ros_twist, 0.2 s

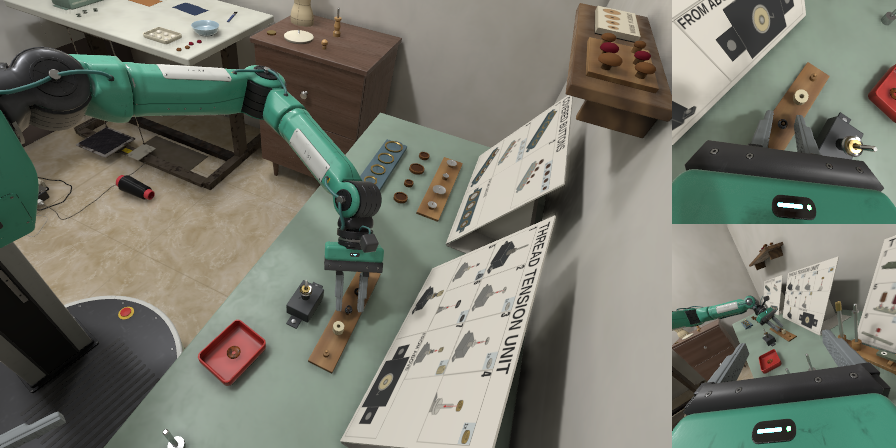R 551 -38 207, 30 95 -7, 94 -30 -17, 110. L 610 417 38, 37 -49 -79, -80 -60 0, 32. Camera 795 40 695, -37 59 -72, 79 60 8

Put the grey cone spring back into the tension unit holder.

right_twist: {linear: {x: 0.000, y: 0.000, z: 0.000}, angular: {x: 0.00, y: 0.00, z: 0.00}}
right_gripper: {position: 0.110}
left_twist: {linear: {x: 0.003, y: -0.003, z: -0.012}, angular: {x: 0.00, y: 0.00, z: 0.00}}
left_gripper: {position: 0.032}
